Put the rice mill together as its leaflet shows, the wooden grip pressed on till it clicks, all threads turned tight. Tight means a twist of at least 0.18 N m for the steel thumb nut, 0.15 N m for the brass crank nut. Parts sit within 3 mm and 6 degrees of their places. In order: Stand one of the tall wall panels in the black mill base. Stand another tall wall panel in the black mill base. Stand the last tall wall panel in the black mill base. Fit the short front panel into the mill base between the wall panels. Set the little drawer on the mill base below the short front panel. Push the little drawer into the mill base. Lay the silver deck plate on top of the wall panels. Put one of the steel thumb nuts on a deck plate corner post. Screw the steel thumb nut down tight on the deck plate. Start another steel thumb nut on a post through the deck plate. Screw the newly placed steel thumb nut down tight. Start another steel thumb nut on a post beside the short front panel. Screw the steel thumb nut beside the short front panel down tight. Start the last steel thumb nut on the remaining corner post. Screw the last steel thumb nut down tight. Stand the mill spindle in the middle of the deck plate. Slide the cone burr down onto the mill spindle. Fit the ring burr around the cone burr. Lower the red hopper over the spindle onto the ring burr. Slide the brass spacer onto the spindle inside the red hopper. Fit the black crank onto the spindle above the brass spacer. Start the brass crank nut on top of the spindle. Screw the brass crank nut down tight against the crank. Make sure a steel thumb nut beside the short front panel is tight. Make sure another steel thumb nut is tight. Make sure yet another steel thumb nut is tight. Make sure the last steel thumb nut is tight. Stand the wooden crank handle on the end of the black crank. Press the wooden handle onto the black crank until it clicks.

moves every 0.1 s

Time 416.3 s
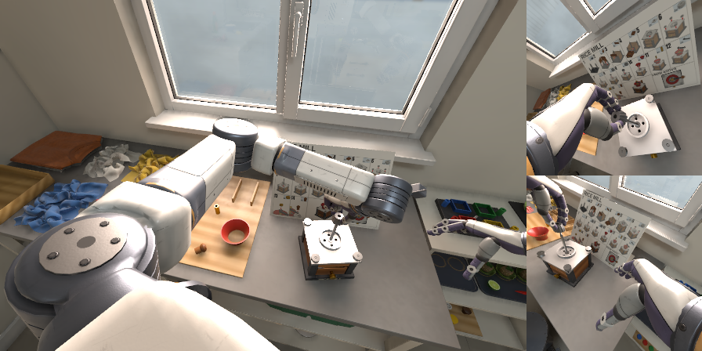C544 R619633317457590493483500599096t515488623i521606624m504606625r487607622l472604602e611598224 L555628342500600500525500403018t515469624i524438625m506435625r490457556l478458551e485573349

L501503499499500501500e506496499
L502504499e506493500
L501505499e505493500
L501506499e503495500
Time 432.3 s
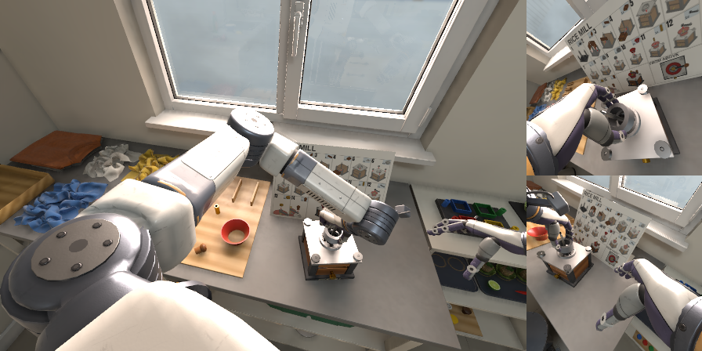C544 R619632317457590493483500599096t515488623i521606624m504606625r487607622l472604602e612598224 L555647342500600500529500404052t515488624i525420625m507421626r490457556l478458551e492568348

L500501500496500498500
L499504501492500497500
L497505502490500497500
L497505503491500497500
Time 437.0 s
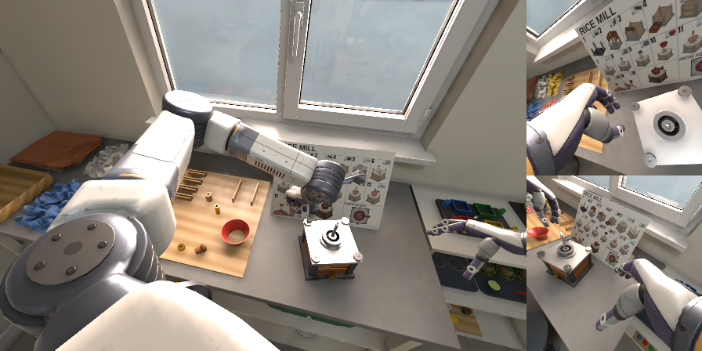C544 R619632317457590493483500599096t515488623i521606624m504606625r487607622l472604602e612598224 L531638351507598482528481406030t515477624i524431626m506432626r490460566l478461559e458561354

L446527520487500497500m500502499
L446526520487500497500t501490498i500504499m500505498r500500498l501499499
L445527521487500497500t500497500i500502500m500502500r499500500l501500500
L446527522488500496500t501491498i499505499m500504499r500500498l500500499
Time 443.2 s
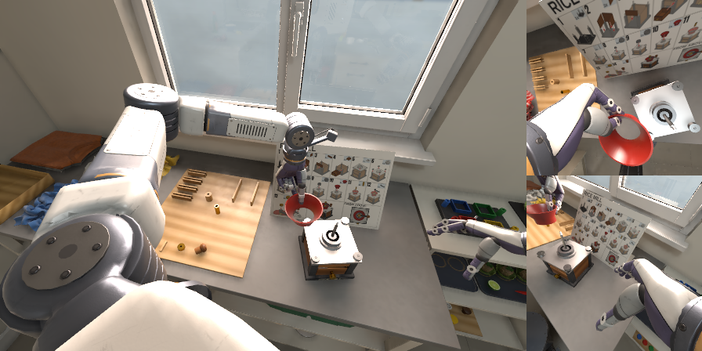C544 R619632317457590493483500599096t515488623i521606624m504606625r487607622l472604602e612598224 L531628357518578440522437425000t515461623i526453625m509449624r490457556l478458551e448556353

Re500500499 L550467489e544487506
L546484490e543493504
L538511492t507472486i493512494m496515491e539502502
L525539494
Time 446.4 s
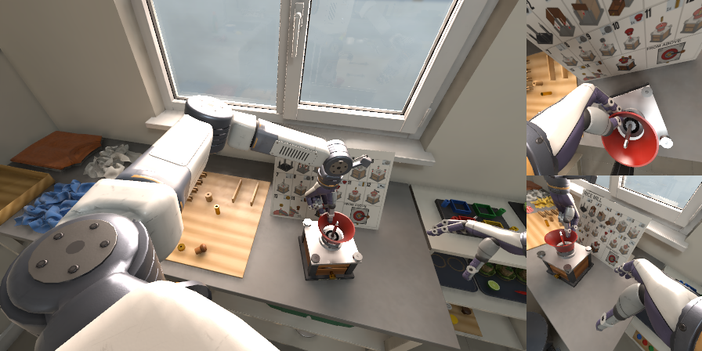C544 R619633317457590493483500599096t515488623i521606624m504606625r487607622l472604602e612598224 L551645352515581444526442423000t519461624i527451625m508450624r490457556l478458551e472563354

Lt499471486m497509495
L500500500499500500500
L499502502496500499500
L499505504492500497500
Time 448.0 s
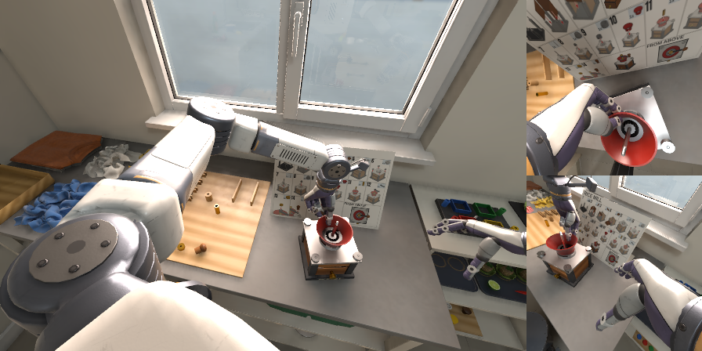C544 R619632317457590493483500599096t515488623i521606624m504606625r487607622l472604602e612598224 L551648352516581443525441423000t517461624i526451625m505450624r490457556l478458551e472564353

hold
hold
L500500500
hold
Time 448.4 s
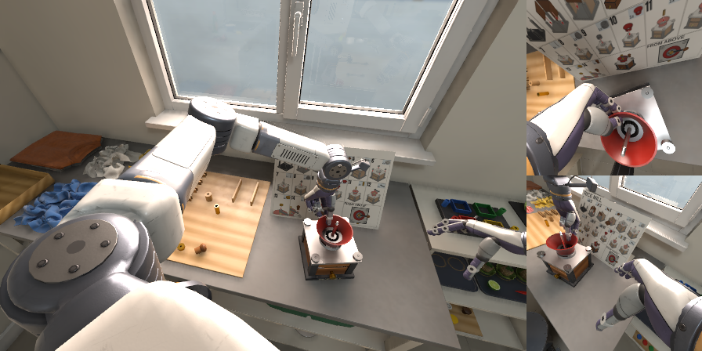C544 R619632317457590493483500599096t515488623i521606624m504606625r487607622l472604602e612598224 L551648352515581444526442423000t517461624i526451625m505450624r490457556l478458551e473564353

hold
L499500499
Lt499471486i493515493m500509496
hold
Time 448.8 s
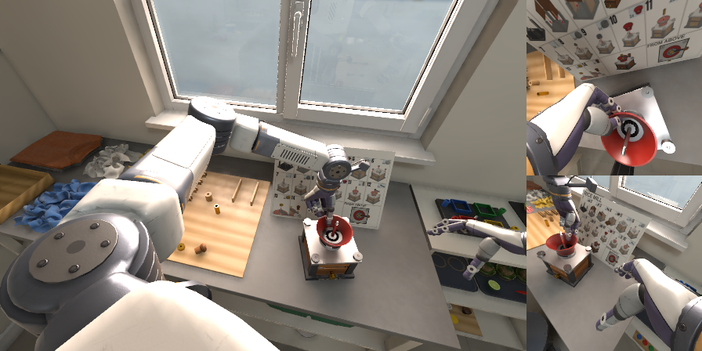C544 R619632317457590493483500599096t515488623i521606624m504606625r487607622l472604602e612598224 L551648352515581444526442423000t516461624i526451625m506450625r490457556l478458551e473564353

hold
hold
L501502500499500502500
L502504501498500503500
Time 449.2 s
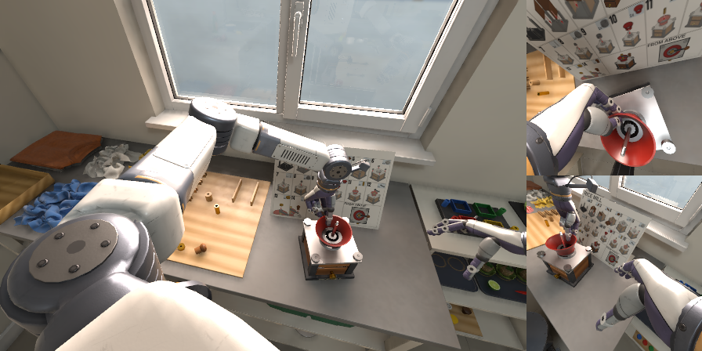C544 R619632317457590493483500599096t515488623i521606624m504606625r487607622l472604602e612598224 L551649352514581443527442423000t516461624i525452625m507449625r490457556l478458551e473564353

L502505501498500504500
L502504501498500504500
hold
hold
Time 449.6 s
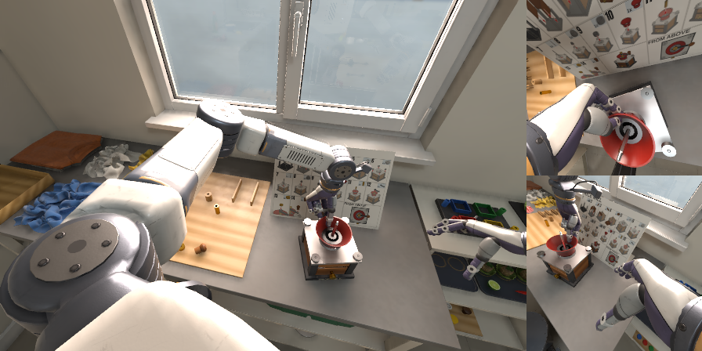C544 R619632317457590493483500599096t515488623i521606624m504606625r487607622l472604602e612598224 L552650352510580441530441425000t515461624i525452625m507449625r490457556l478458551e477565353

hold
L502500501
L503500502
hold
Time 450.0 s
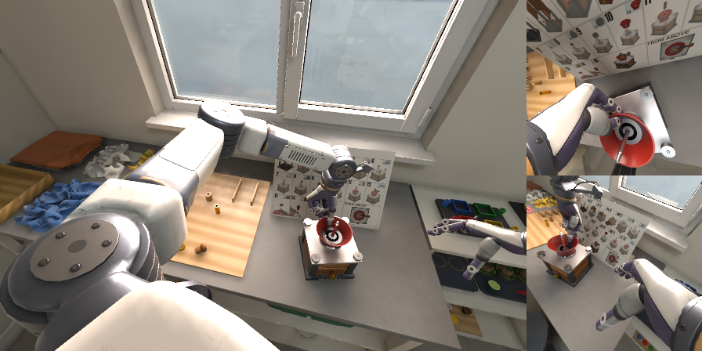C544 R619632317457590493483500599096t515488623i521606624m504606625r487607622l472604602e612598224 L553650352510580441529441425000t515461624i525452625m507449625r490457556l478458551e478565352

hold
hold
hold
Lt500485494i497507497m499505497
Lt500501500i500501500m500501500
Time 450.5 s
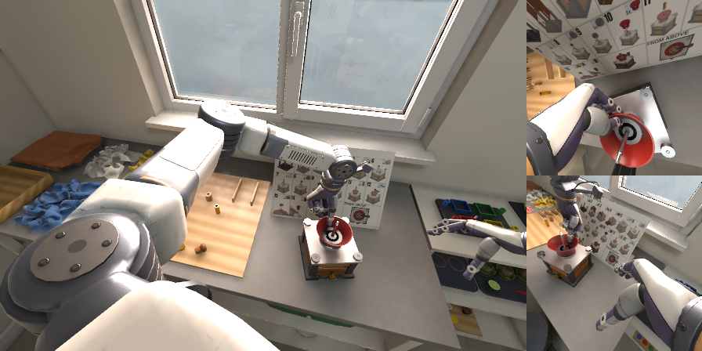C544 R619632317457590493483500599096t515488623i521606624m504606625r487607622l472604602e612598224 L553650352510580441529441425000t515462624i525452625m507449625r490457556l478458551e478566352

Lt500502500i500498501m500498500
L500499501t500503500i501496501m500496500
L499492503t500509500i499486500m500488500r500501502l500501501
L498485506t500518500i498475498m500482500r500503503l501503503
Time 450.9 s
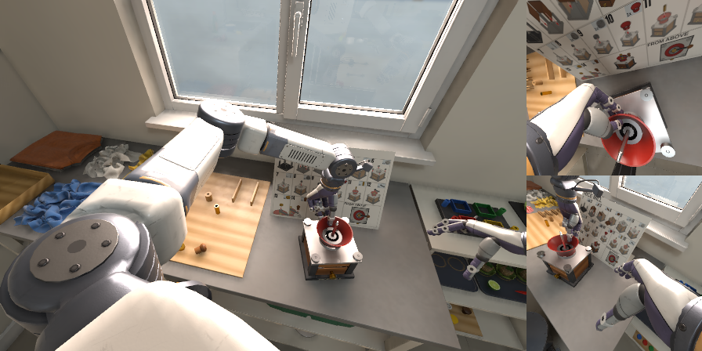C544 R619632317457590493483500599096t515488623i521606624m504606625r487607622l472604602e612598224 L552649353511580441529441425011t515469624i525444626m507441625r490458557l478459552e477565353

L497480507t500512500i499480499m500486500r500502506l501502505
L497480507t500504500i499490499r500501504l500501503
L497477505i500500501r500500503l500500502
L493475504501500501500r500500502l500500502
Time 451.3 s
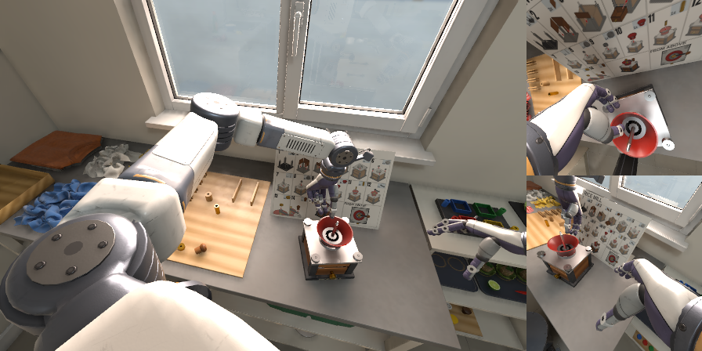C544 R619632317457590493483500599096t515488623i521606624m504606625r487607622l472604602e612598224 L551642355511580441529441425032t515477624i524429625m507430625r490460562l478461555e475562353

L478484507504501501500r500500502e478486503
L461499512507501502500r500500502e466488503
L449511516509501502500r500500502l501500502
L447516517510500501500r500500502
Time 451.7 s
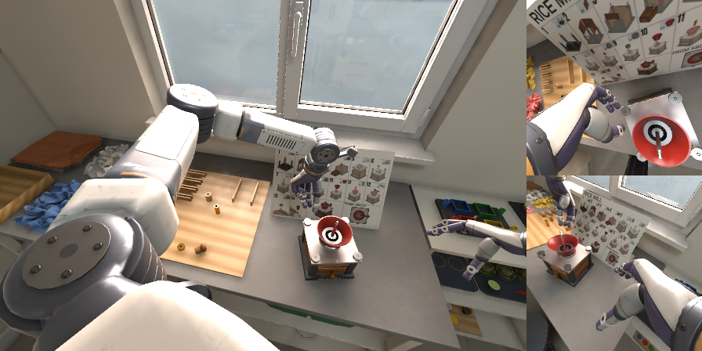C544 R619633317457590493483500599096t515488623i521606624m504606625r487607622l472604602e612598224 L537640361508586449530449419031t515476624i524430626m507430625r490460565l479461558e464558355

L447517517510501501500r500500502
L448517517510501502500l500500501
L448517516510501502500
L448517516510500502500e461500492
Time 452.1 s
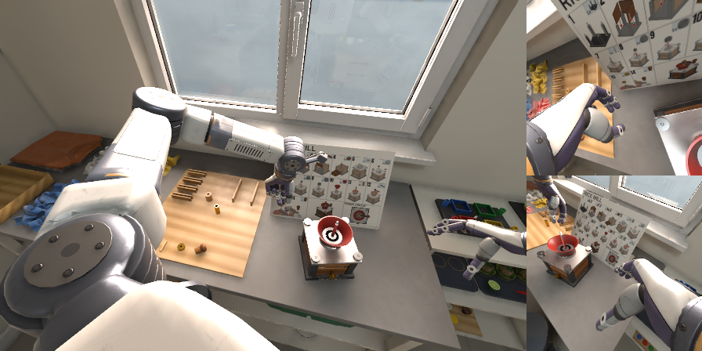C544 R619632317457590493483500599096t515488623i521606624m504606625r487607622l472604602e612598224 L516647368506592461530461413031t515476624i524430626m507430625r490460566l479461559e447559353

L447517516510500501500e461499490
L447516517510501501500
L448517517510501502500
L448517517510501502500
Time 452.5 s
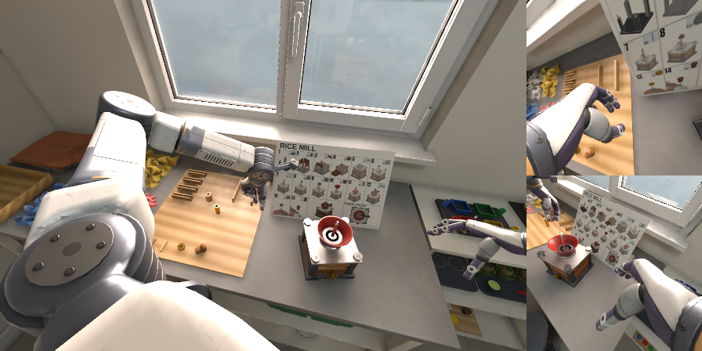C544 R619632317457590493483500599096t515488623i521606624m504606625r487607622l472604602e612598224 L496654375504596473529473408031t515476624i524430626m507430625r490460566l479461559e433559349

L448517517510500502500
L447517516510500502500
L447517516510501501500
L447517516511501501500
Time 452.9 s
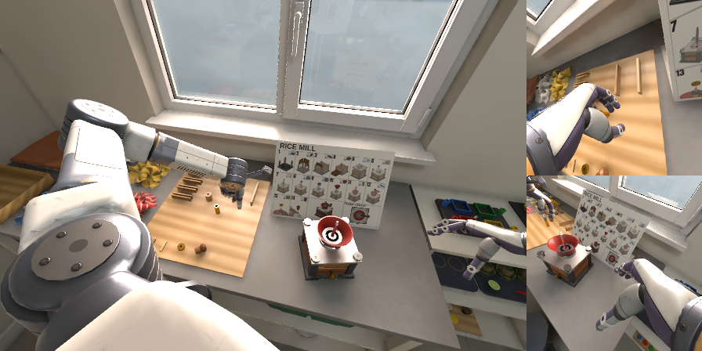C544 R619632317457590493483500599096t515488623i521606624m504606625r487607622l472604602e612598224 L476660381502599486529486405031t515476624i524430626m507430625r490460566l479461559e420560342

L448517516510501501500
L450517516510500502500
L460514513508500502500
L471510509506500501500
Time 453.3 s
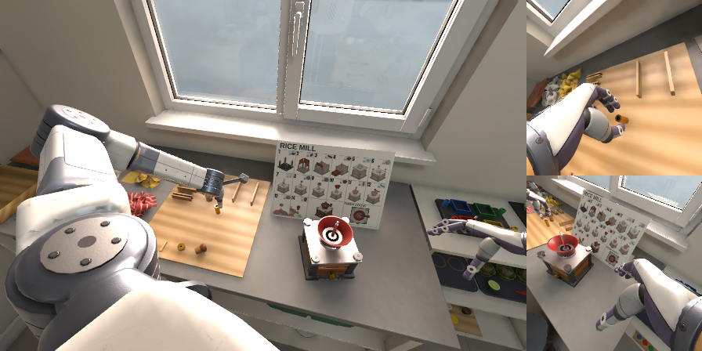C544 R619632317457590493483500599096t515488623i521606624m504606625r487607622l472604602e612598224 L460666387500600497529497404031t515476624i524430626m507430625r490460566l479461559e412560337

L485505505
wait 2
L500500500
hold
L500504500
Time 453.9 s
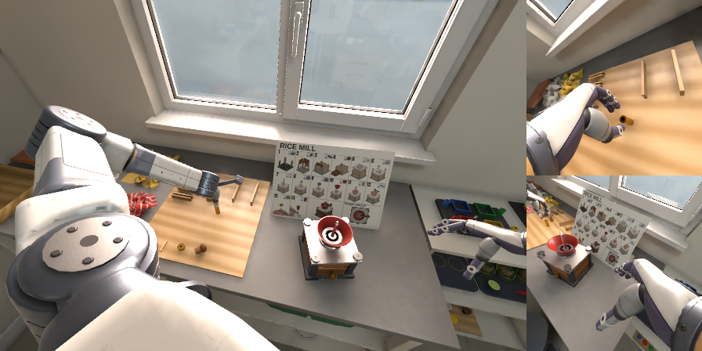C544 R619632317457590493483500599096t515488623i521606624m504606625r487607622l472604602e612598224 L456667388500600500529500404031t515476624i524430626m507430625r490460566l479461559e411560336

L499511500
L499517499
L499520500
L500519500
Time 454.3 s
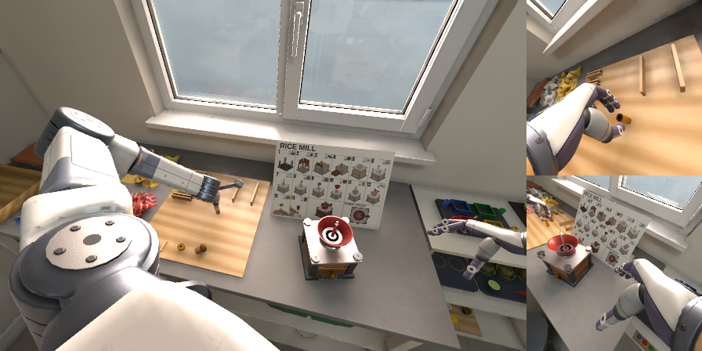C544 R619632317457590493483500599096t515488623i521606624m504606625r487607622l472604602e612598224 L455671388500600500529500404031t515476624i524430626m507430625r490460566l479461559e414562338

L500516500
L500510500
hold
L500501500
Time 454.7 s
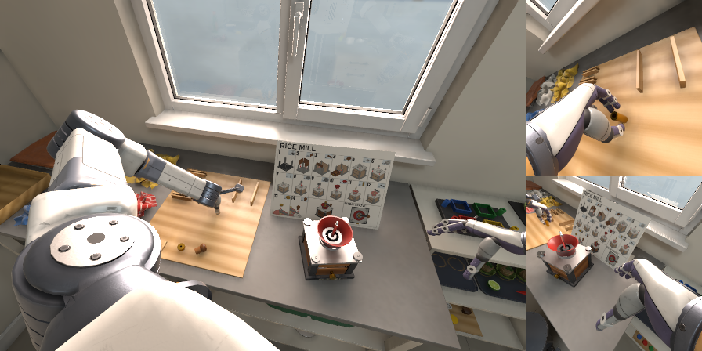C544 R619632317457590493483500599096t515488623i521606624m504606625r487607622l472604602e612598224 L455677388500600500529500404031t515476624i524430626m507430625r490460566l479461559e416564339

hold
hold
Lt500495500i499506500m500505500
hold
Li500506500m500505500
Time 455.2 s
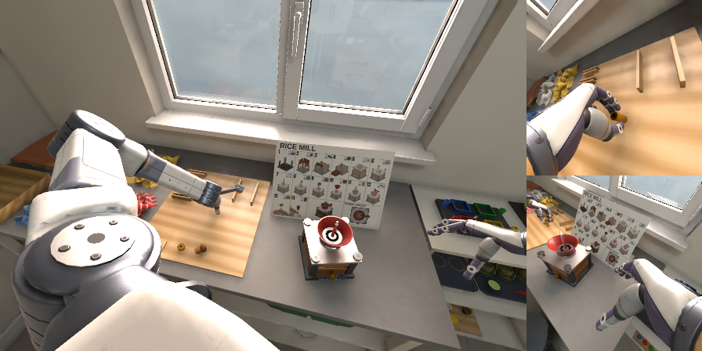C544 R619632317457590493483500599096t515488623i521606624m504606625r487607622l472604602e612598224 L455677388500600500529500404022t515472624i523435626m507434625r490460566l479461559e416565339

Lt500496500i500506500m500505500
Lt500496500i500506500m500505500
Lt500496500i500506500m500505500
Lt500496500i500505500m500505500
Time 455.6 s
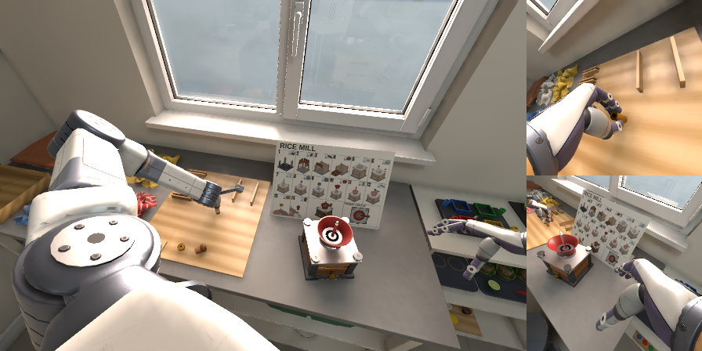C544 R619632317457590493483500599096t515488623i521606624m504606625r487607622l472604602e612598224 L455677388500600500529500404013t515468624i524441626m507440625r490460566l479461559e416565340

Lt500501500i500502499m500505500
Lt500495499i499504499m499502499r500500499
Lt501489497i499505498m499503498r500500497l500500498
Lt501486496i499506498l501500497
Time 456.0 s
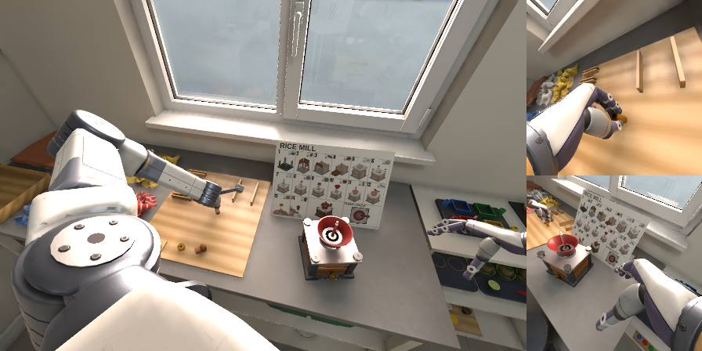C544 R619632317457590493483500599096t515488623i521606624m504606625r487607622l472604602e612598224 L455677388500600500529500404009t515467624i524443626m506442625r490460564l478461558e416565340

Lt501487496i499508498m500505498r500500497
Lr500500497l501499497
Lt502489497i498508497r500500497
Lr500500497l500500498
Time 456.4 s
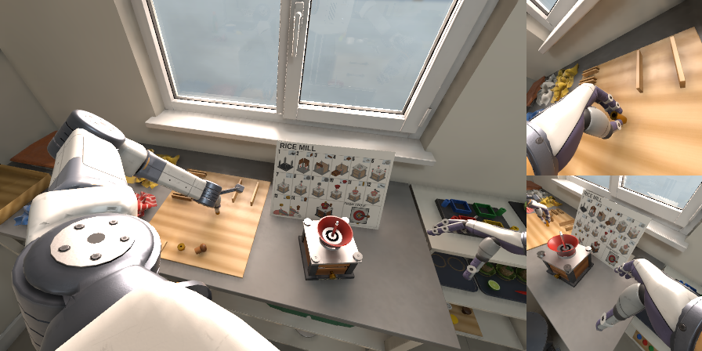C544 R619632317457590493483500599096t515488623i521606624m504606625r487607622l472604602e612598224 L455677388500600500529500404008t514466624i524444626m506442625r490460561l479460555e416565340

Lr500500497l500500498
hold
L500498500t503488496r500499498l500499498
L501486499
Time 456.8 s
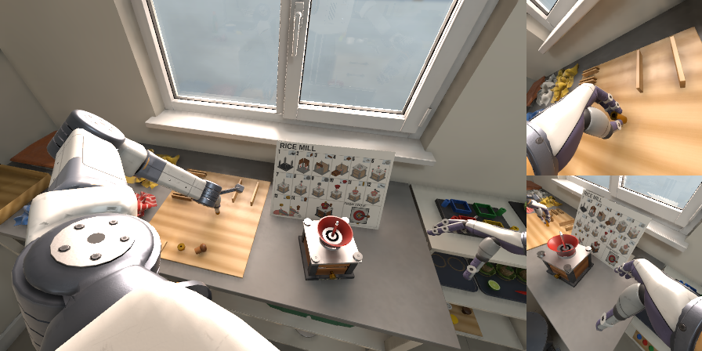C544 R619632317457590493483500599096t515488623i521606624m504606625r487607622l472604602e612598224 L455676388500600500529500404008t515466624i524443626m506442625r490460558l479460552e416564339

L505474498
L520467491r499499499l500499499e492488496
L537467483t502488496i498508497
L549470477t502486496i498509497m500506498r500499499l500499499
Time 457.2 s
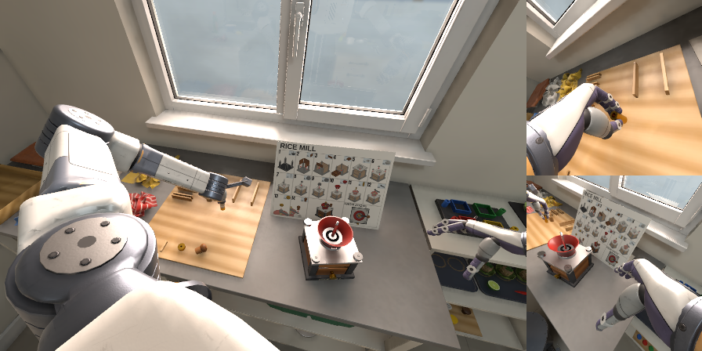C544 R619632317457590493483500599096t515488623i521606624m504606625r487607622l472604602e612598224 L465665384500600500529500404008t515466624i524443626m506442625r490459557l478459551e414561338

L551473476t502484495i498510496m500506497r500499499
L552474476m500507497
L551474477500500500500i497511496r500499499e526500516
L551474476e532499518
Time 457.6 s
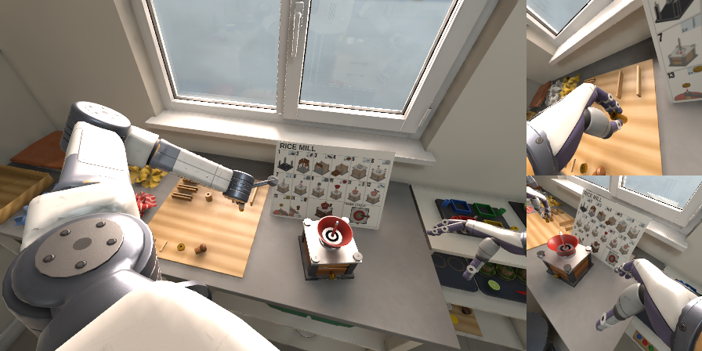C544 R619633317457590493483500599096t515488623i521606624m504606625r487607622l472604602e612598224 L484654375500600500529500404008t515466624i524444626m507442625r490458556l478458551e420561342

L551474476
L552474476
L552474476
L552474476t503483494
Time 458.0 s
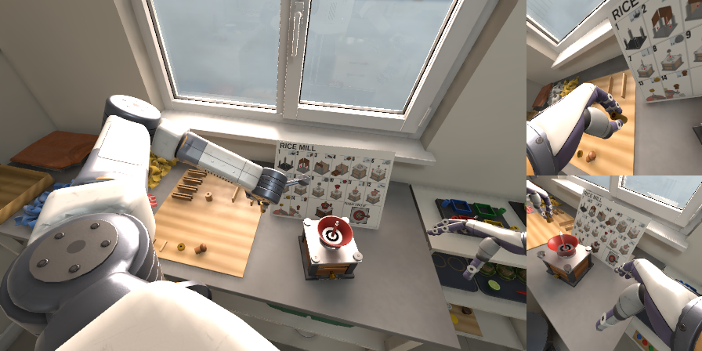C544 R619632317457590493483500599096t515488623i521606624m504606625r487607622l472604602e612598224 L504644365500600500529500404008t515466624i524444626m507442625r490457556l478458551e434561349

L551474477e548496514
L551474476e551494512
L551474476e553494509
L551475476e552496506
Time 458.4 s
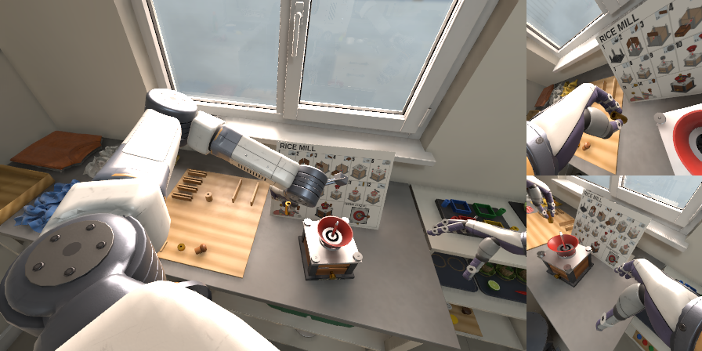C544 R619633317457590493483500599096t515488623i521606624m504606625r487607622l472604602e612598224 L523635356500600500529500404008t515466624i524443626m507442625r490457556l478458551e453560354

L552474477e554494503
L552473476500500500500
L552473476
L551475476e554490493
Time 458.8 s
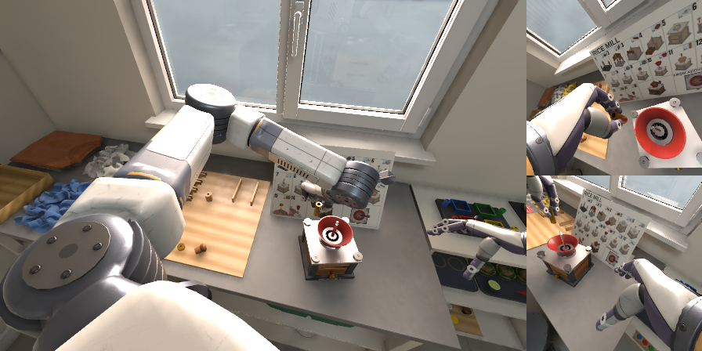C544 R619632317457590493483500599096t515488623i521606624m504606625r487607622l472604602e612598224 L543624347500600500529500404008t515466624i524443626m507442625r490457556l478458551e474557354

L548479477e553482490
L535494484e540488491
L519510491e524498493
L505516497e509506497
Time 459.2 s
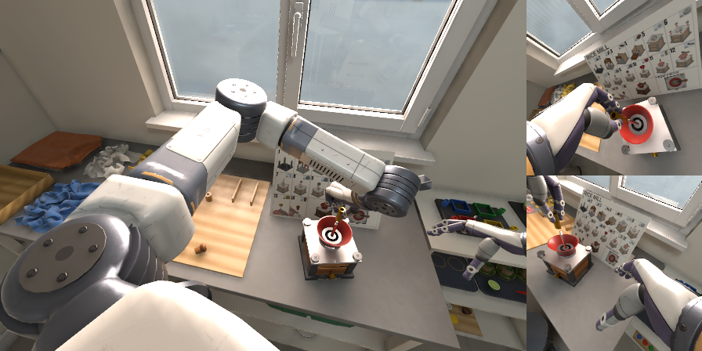C544 R618633317457590493483500599096t515488623i521606624m504606625r487607622l472604602e611598224 L555624341500600500529500404008t515466624i524443626m507442625r490457556l478458551e489554351

Lt503486495i498510496m499506497
Lt503489497i498508497m499505498
hold
Lm500504498
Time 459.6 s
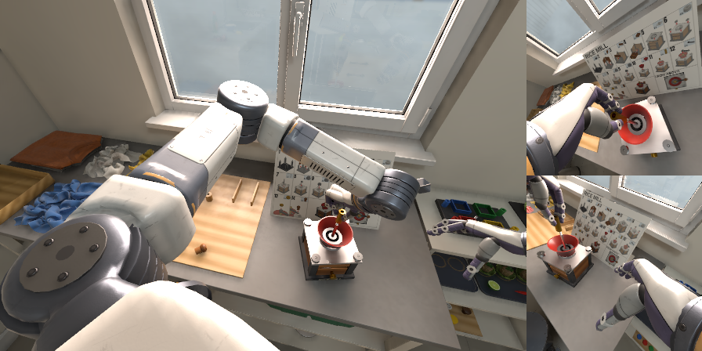C544 R619633317457590493483500599096t515488623i521606624m504606625r487607622l472604602e612598224 L555625341500600500529500404008t516467624i524443626m506443625r490457556l478458551e490555350

L500500500501500499500
L499500500504500497500
L499502500505500497500
L499505500
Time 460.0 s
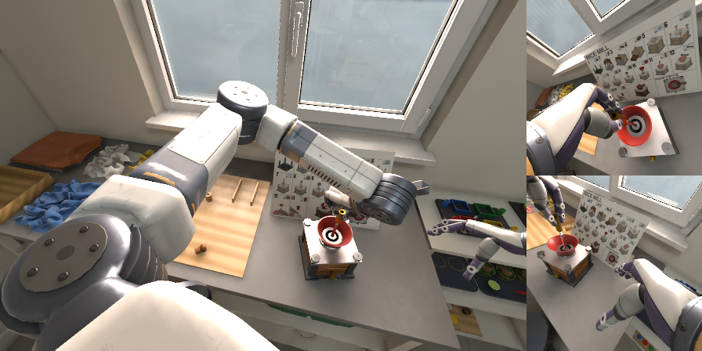C544 R619633317457590493483500599096t515488623i521606624m504606625r487607622l472604602e612598224 L555625341503600504529503404008t516467624i524443626m506443625r490457556l478458551e490555350

L500508499501500499500
L500508500
L500506500
L500503500
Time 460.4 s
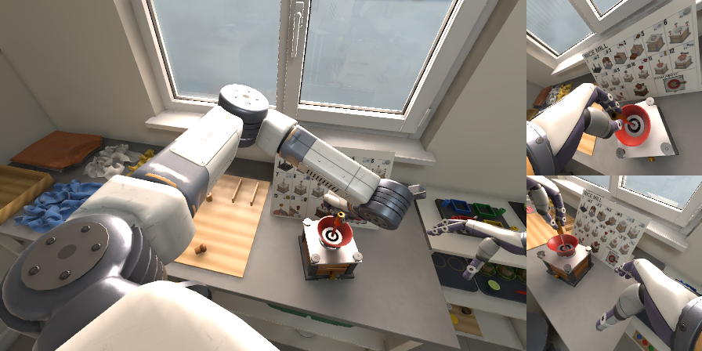C544 R619633317457590493483500599096t515488623i521606624m504606625r487607622l472604602e612598224 L555628341504600505529504404008t516467624i524443626m506443625r490457556l478458551e490557350

L500501500
hold
hold
L500510500
L500521500
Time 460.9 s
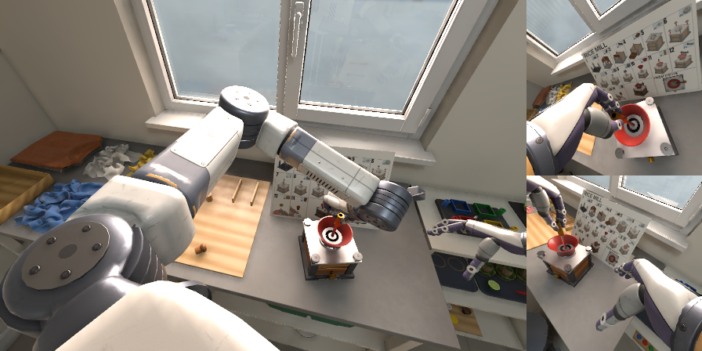C544 R619633317457590493483500599096t515488623i521606624m504606625r487607622l472604602e612598224 L555629342504600505529504404008t516467624i524443626m506443625r490457556l478458551e490557350

L500530500t501488496m500503499
L500531501e505515497
L500527500e505512497
L500521500
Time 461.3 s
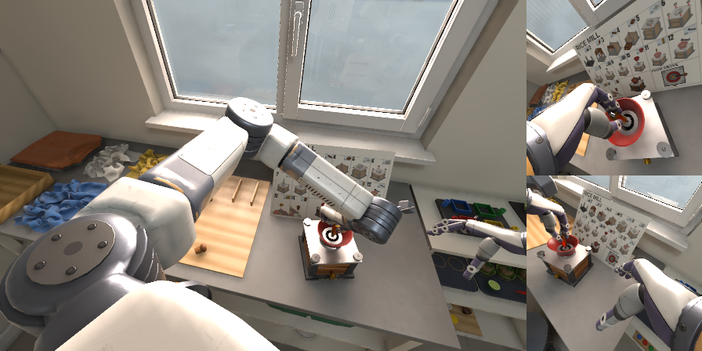C544 R619632317457590493483500599096t515488623i521606624m504606625r487607622l472604602e612598224 L555641341503600505529504404008t515466624i524443626m506442625r490457556l478458551e492563349

L500515500
L500511500
L500506500
hold
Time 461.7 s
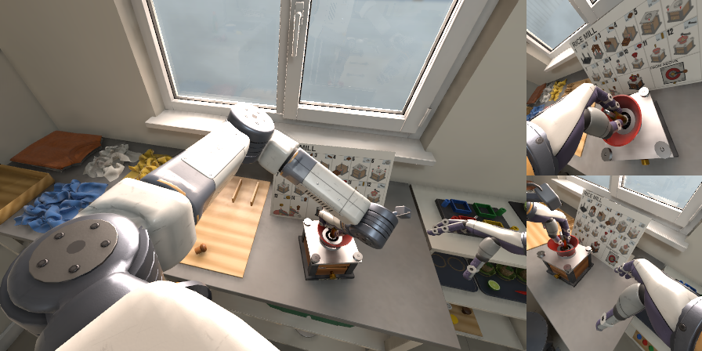C544 R619632317457590493483500599096t515488623i521606624m504606625r487607622l472604602e612598224 L555645342504600505529504404008t515466624i524443626m506442625r490457556l478458551e493566348

Lt502487496i498509497m500504498
L500501500
Li498510496
Lt501493498i499505498m500502499
Lt501500500i500499500m500500501
Lt500502500i500497500m500498500
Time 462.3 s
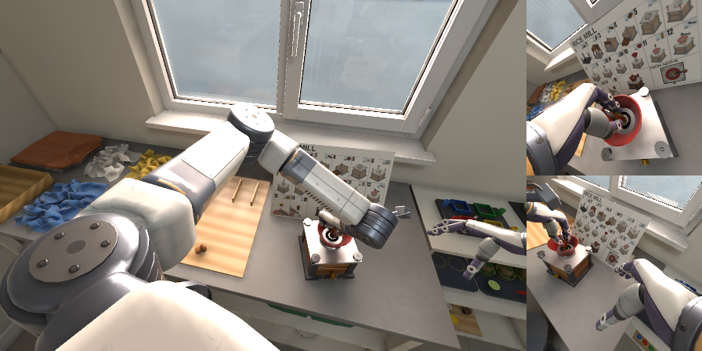C544 R619632317457590493483500599096t515488623i521606624m504606625r487607622l472604602e612598224 L555645342504600505529504404009t515467624i524443626m506442625r490457556l478458551e492566348

Lt500504500i500496500m500496500
L500494500t500510500i500487500m500489500r500501502l500501501
L500480500t500515500i499483499m500484500r500503503l501503503
L498464500500499500500t500510500i499488499m500488500r500502506l500501504
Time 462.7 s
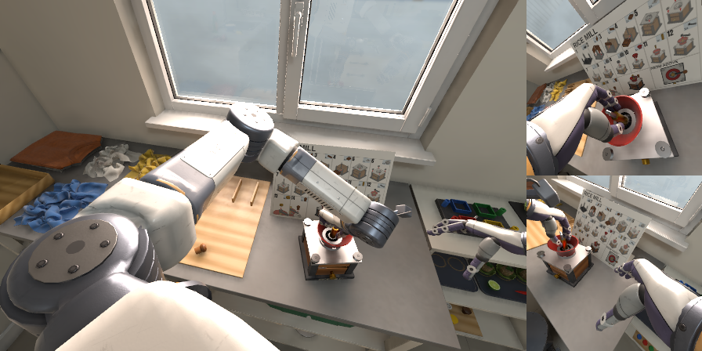C544 R619633317457590493483500599096t515488623i521606624m504606625r487607622l472604602e612598224 L555642341504600505529504404031t515477624i524430626m506431625r490459558l478460552e492565349

L495451500t500504500r500501504l500501503e492473505
L482459498500495500500m500499500r500500503l500499504e486477506
L464483496500490500500r500500502l501501504e478489507
L448508494499486500500r500500502l501501504
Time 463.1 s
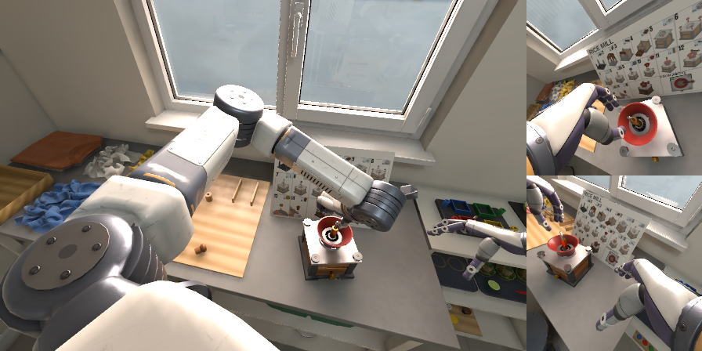C544 R619633317457590493483500599096t515488623i521606624m504606625r487607622l472604602e611598224 L548628341504600505535504406040t515481624i523425625m506425625r490460562l478460557e486557352

L443520494499485500500r500500502
L443523494499485500500r500500502
L443523494500485501500r500500502
L443522493500485501500
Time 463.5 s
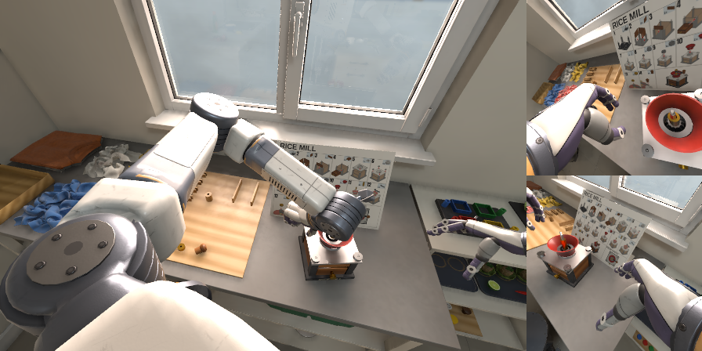C544 R619633317457590493483500599096t515488623i521606624m504606625r487607622l472604602e612598224 L527636338503600505553503415040t515481624i523425625m506425625r490460565l479461560e473563353

L444522493500485501500e463511501
L444522493499485500500e461509499
L443523494499484500500e455516495
L444523494499484500500e444530488
